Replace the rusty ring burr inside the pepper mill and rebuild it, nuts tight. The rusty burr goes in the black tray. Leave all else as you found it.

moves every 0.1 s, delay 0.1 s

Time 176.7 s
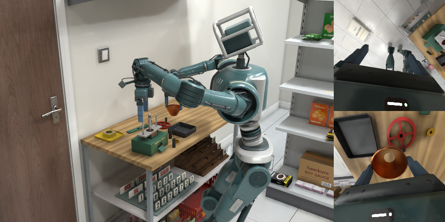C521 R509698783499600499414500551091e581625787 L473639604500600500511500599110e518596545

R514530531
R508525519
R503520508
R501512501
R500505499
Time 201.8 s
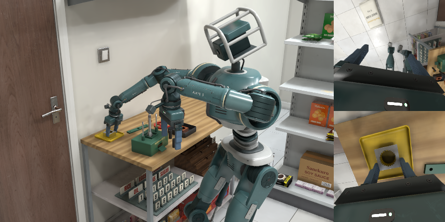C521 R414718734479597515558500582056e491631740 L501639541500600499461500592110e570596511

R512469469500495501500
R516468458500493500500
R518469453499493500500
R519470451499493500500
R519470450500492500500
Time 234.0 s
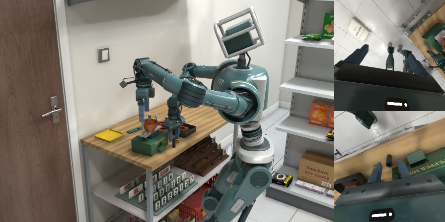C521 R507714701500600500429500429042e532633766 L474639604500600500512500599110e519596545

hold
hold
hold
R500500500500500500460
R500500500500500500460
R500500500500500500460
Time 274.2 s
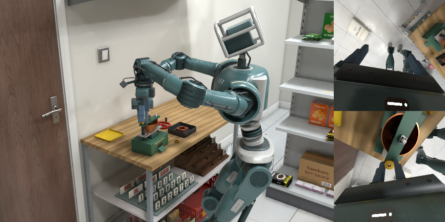C521 R466680685499600500600501500025e514611740 L474639604499600500512500599110e519596545

R500505500500533500500
R500505500500513500500
R500505500500503500500
hold
R500505500500499500512
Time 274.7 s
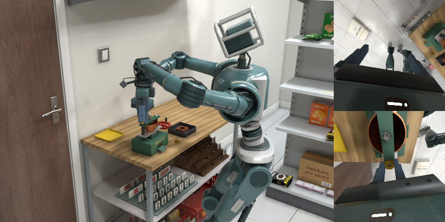C521 R466680685500600500593500462025e514610740 L474639604499600500512500599110e519596545

R500505500500494500500
R500504500500486500500
R500500500500468500500
R500499500500452500500
R500500500500444500500
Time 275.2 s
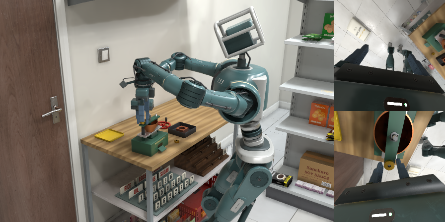C521 R466681685500600500600500494037e514611740 L474639604500600500512500599110e519596545

R500500500500443500500
R500500500500443500500
R500499500500442500500
R500499500500443500500e499501499
R500500500500443500500
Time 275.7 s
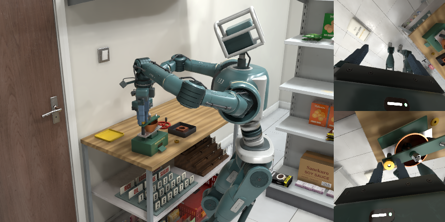C521 R466681685500600499556501583037e514614741 L474639604500600500512500599110e519596545

R500500500500442500500
R500500500500442500500
R500500500500442500500
R500500500500443500500
R500499500500443500500
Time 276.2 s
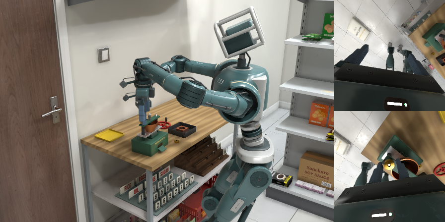C521 R466681685500600500456500590037e514616742 L474639604500600500512500599110e519596545

R500499500500443500500
R500500500500443500500
R500500500500442500500e500500500
R500500500500443500500
R500499500500442500500
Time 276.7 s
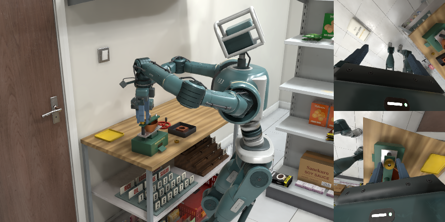C521 R466680685500600499400500507037e514617742 L474639604500600500512500599110e519596545

R500500500500442500500
R500500500500443500500
R500500500500443500500
R500499500500442500500
R500499500500442500500
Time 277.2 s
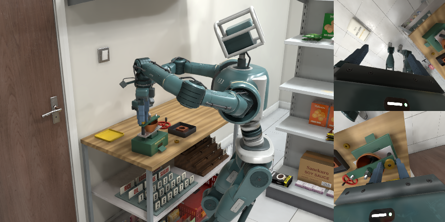C521 R466680685500600499444499417037e514619742 L474639604500600500512500599110e519596545

R500500500501443500500
R500500500501443500500
R500500500500446500500e500499500
R500500500500465500500
hold
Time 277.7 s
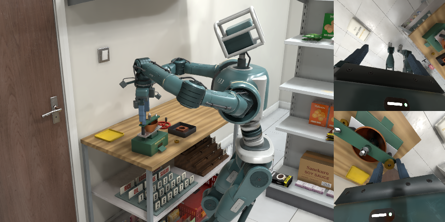C521 R466680685499600500538500408037e514620742 L474639604500600500512500599110e519596545

hold
hold
R500500500500506500463
R500500500500515500500
R500500500500532500500
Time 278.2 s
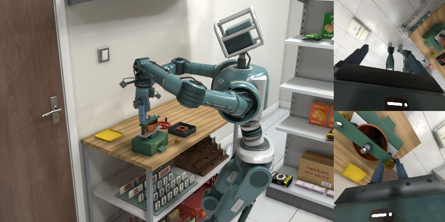C521 R466680685499600500538500407028e514619742 L474639604500600500512500599110e519596545

R500500500500548500500
R500500500500556500500
R500500500500557500500
R500500500500557500500e500494499
R500500501500558500500
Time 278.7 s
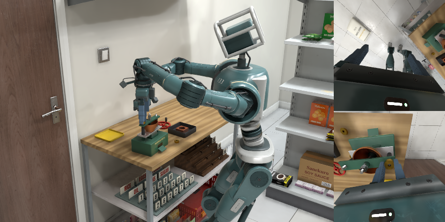C521 R466680685500600500452500412025e514619742 L474639604500600500512500599110e519596545

R500500501500558500500
R500500501500558501500
R500500501500557501500
R500500501500557501500
R500500501500558501500
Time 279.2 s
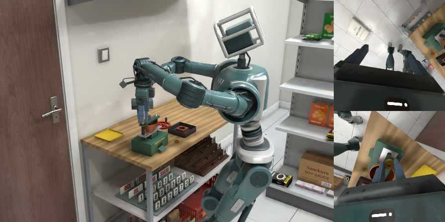C521 R466680685500600500400500498025e514617742 L474639604500600500512500599110e519596545

R500500501500558501500
R500500501500557501500e501495501
R500500501500557501500
R500500501500558500500
R501500501500558500500
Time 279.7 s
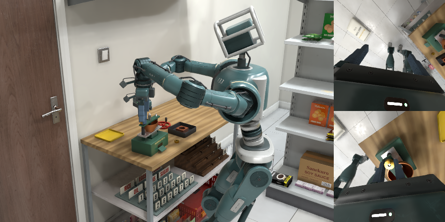C521 R466680685500600499448501585025e514616742 L474639604500600500512500599110e519596545

R501500501500558500500e500494499
R501500501500558500500
R501500501500558500500
R501500501500557500500
R501500500500557500500
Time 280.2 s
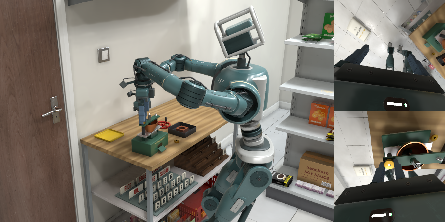C521 R466680685500600499548501588025e514614741 L474639604500600500512500599110e519596545

R500500500500557500500
R500500500500558500500
R500500500500557500500e500492497
R500500500500557500500
R500500500500554500500
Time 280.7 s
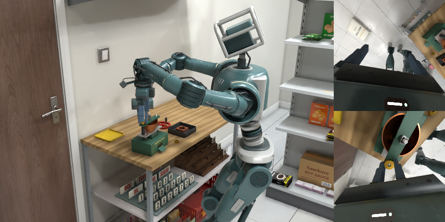C521 R466680685500600499600500503025e514612740 L474639604500600500512500599110e519596545

R500500500500535500500
hold
R500500500500502500500
hold
R500500500500500500512
R500500500500498500500
R500500500500493500500
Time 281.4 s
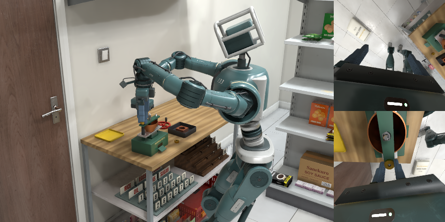C521 R466680685500600500593500462025e514610740 L474639604500600500512500599110e519596545

R500500500500475500500
R500500500500456500500
R500500501500446500500
R500500501500444500500
R500500500500444500500
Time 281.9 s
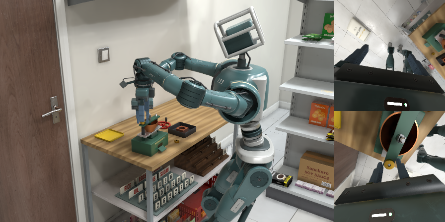C521 R466680685500600499599500516037e514612741 L474639604500600500512500599110e519596545

R500500499500444500500
R500500499500443500500
R500500500500444500500
R500500500500444500500
R500500500500444500500e500500500
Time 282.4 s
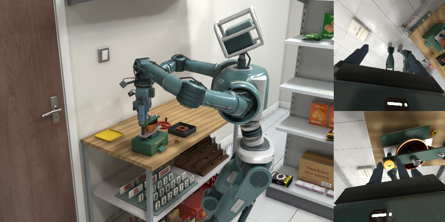C521 R466680685500600499538501593037e514615741 L474639604500600500512500599110e519596545

R500500500500444500500
R500500500500444500500
R500501500500444500500
R500500500500443500500
R500499500500444500500
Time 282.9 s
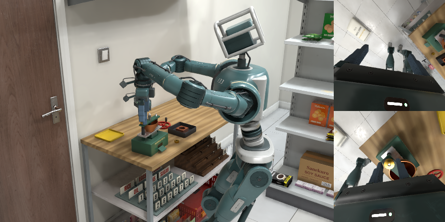C521 R466680685500600500441500581037e514616741 L474639604500600500512500599110e519596545

R500500500500444500500
R500501500500443500500
R500500500500444500500
R500500500500444500500
R500500500500445500500e500499500
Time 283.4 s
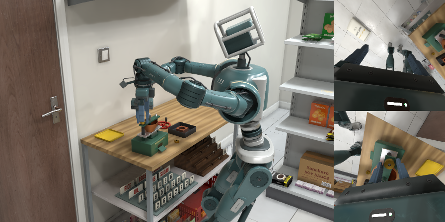C521 R466680685500600500400500492037e514618742 L474639604500600500512500599110e519596545

R500500500500444500500
R500500500500443500500
R500500500500444500500
R500500500500444500500
R500500500500444500500
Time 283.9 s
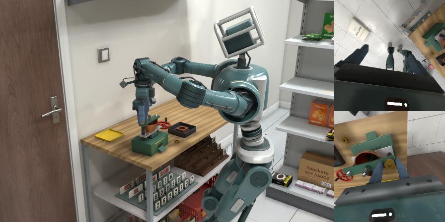C521 R466680685499600500454499411037e514619742 L474639604500600500512500599110e519596545

R500500500500448500500
R500500500500466500500
hold
R500500500501498500500
hold
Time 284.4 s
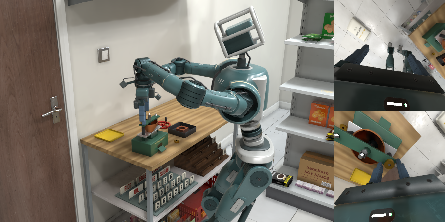C521 R466680685499600499523499403037e514620742 L474639604500600500512500599110e519596545

R500500500500500500463
R500500500500502500500
R500500500500507500500
R500500500500525500500
R500500500500544500500e499496498
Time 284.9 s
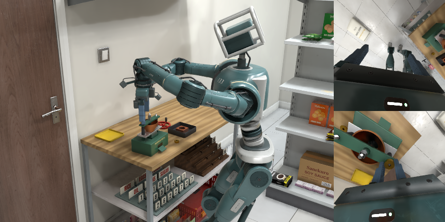C521 R466680685499600500519500402027e514620742 L474639604500600500512500599110e519596545

R500500500500554500500
R500500500500556500500
R500500500500557500500
R500500501500556500500
R500500501500556500500
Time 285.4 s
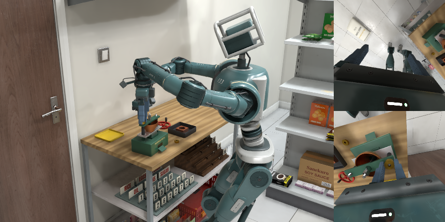C521 R466680685500600500434500425026e514618742 L474639604500600500512500599110e519596545

R500500501500557500500e500494499
R500500501500556500500
R500500501500556500500
R500500501500557501500
R500500501500557501500
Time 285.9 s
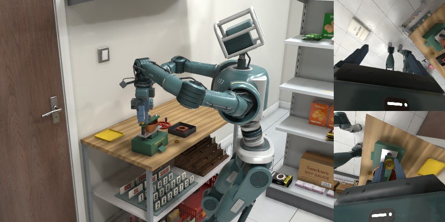C521 R466680685500600500401500516026e514617741 L474639604500600500512500599110e519596545

R500500501500556500500
R500500501500556500500
R500500501500556500500
R500500501500556500500
R500500501500556500500e500494499
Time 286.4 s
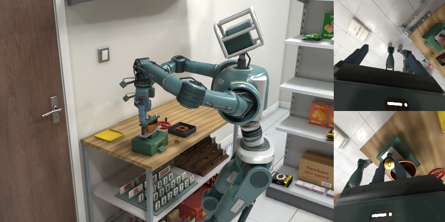C521 R466680685500600499463500593026e514616742 L474639604500600500512500599110e519596545

R500500501500556500500
R500500501500556500500
R500500501500556500500
R500500501500557500500
R500500500500557500500
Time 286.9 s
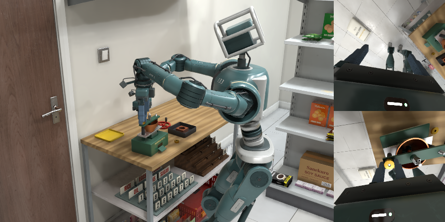C521 R466680685500600500559501580026e514614741 L474639604500600500512500599110e519596545

R500500500500557500500
R500500501500556500500e500493498
R500500501500556500500
R500500501500553500500
R500500501500534500500
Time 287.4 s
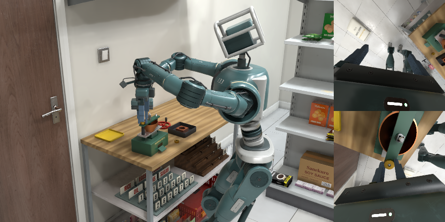C521 R466680685500600500600500491026e514611740 L474639604500600500512500599110e519596545

hold
hold
hold
R500500501500498500511
R500500500500493500500
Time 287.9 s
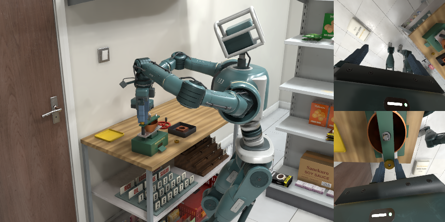C521 R466681685500600499593500462026e514611740 L474639604500600500512500599110e519596545

R500500500500475500500
R500500499500456500500
R500500500500446500500
R500500500500444500500
R500500500500444500500
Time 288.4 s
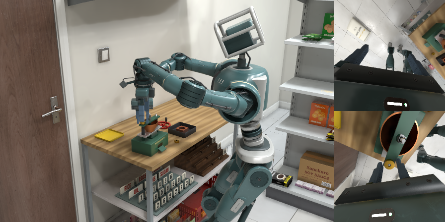C521 R466680685500600500599500516037e514612741 L474639604500600500512500599110e519596545

R500500499500444500500
R500500500500444500500
R500500500500444500500e500500500
R500500500500444500500
R500500499500444500500
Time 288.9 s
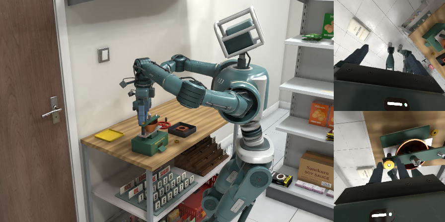C521 R466680685500600500539500592037e514614741 L474639604500600500512500599110e519596545

R500500500500444500500
R500500500500444500500
R500500500500444500500
R500500500500444500500
R500500500500444500500
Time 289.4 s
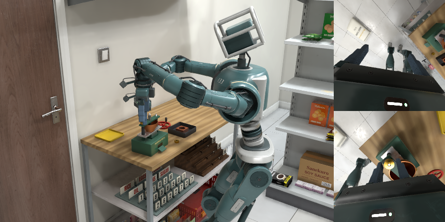C521 R466680685500600500442500581037e514616741 L474639604500600500512500599110e519596545

R500501500500444500500
R500500500500444500500
R500500500500444500500
R500500500500444500500e500500500
R500500500500444500500
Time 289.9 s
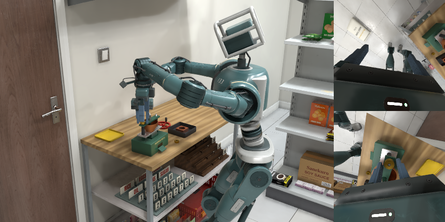C521 R466680685499600499400499493037e514618742 L474639604500600500512500599110e519596545

R500500500500443500500
R501500500500444500500
R500500500500444500500
R500500500501448500500
R500500500501466500500
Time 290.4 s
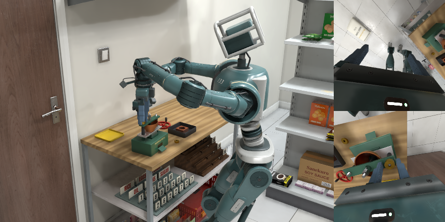C521 R466680685499600499453499412037e514619742 L474639604500600500512500599110e519596545

hold
hold
hold
R500500500500502500463
R500500500500507500500
